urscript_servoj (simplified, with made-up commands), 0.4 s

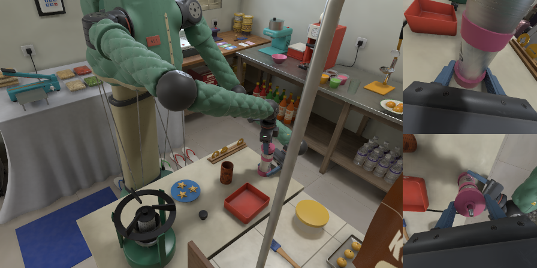R joints 88 13 -115 96 -102 56 -110, 721 146 164, 10 13 -99, -32 94 10, 63. L joints 24 23 -27 72 -85 94 -96, 725 151 20, -35 -84 -41, -93 38 1, 62. Torso joints 860. Camera 1150 -812 956, -53 61 -59, 74 67 2
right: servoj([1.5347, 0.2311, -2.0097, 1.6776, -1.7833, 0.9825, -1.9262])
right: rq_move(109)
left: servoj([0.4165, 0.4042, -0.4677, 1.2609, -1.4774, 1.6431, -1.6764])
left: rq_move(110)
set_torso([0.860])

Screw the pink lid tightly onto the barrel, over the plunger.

right: servoj([1.5222, 0.2272, -2.0155, 1.6675, -1.7945, 0.9746, -1.9252])
right: rq_move(132)
left: rq_move(133)
